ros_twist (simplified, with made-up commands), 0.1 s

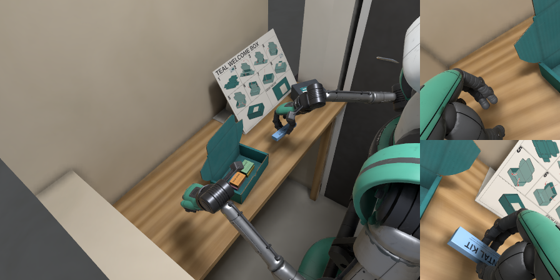R 422 -206 103, -2 -1 -100, 97 -24 -1, 21, tips 16 28 124, 24 64 125, 6 63 125, -10 41 57, -21 41 52. L 475 240 146, -1 -14 -99, -100 10 0, 32, tips 15 -24 124, 23 -71 126, 6 -71 125, -10 -40 66, -22 -39 59. Base. Camera 108 590 910, 47 -54 -70, -82 -55 -13

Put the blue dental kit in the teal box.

right_twist: {linear: {x: 0.057, y: 0.215, z: 0.004}, angular: {x: -0.01, y: 0.01, z: 0.24}}
right_gripper: {position: 0.006}
right_thumb: {thumb_x: 0.000, thumb_y: 0.000, thumb_z: 0.000}
right_index: {index_x: 0.000, index_y: 0.000, index_z: 0.000}
right_middle: {middle_x: 0.000, middle_y: 0.000, middle_z: 0.000}
right_ring: {ring_x: -0.003, ring_y: 0.012, ring_z: -0.008}
right_little: {little_x: 0.000, little_y: 0.000, little_z: 0.000}
left_twist: {linear: {x: 0.000, y: 0.000, z: 0.000}, angular: {x: 0.00, y: 0.00, z: 0.00}}
left_gripper: {position: 0.032}
left_thumb: {thumb_x: 0.000, thumb_y: 0.000, thumb_z: 0.000}
left_index: {index_x: 0.000, index_y: 0.000, index_z: 0.000}
left_middle: {middle_x: 0.000, middle_y: 0.000, middle_z: 0.000}
left_ring: {ring_x: 0.000, ring_y: 0.000, ring_z: 0.000}
left_little: {little_x: 0.000, little_y: 0.000, little_z: 0.000}
cmd_vel: {linear: {x: 0.000, y: 0.000}, angular: {z: 0.00}}
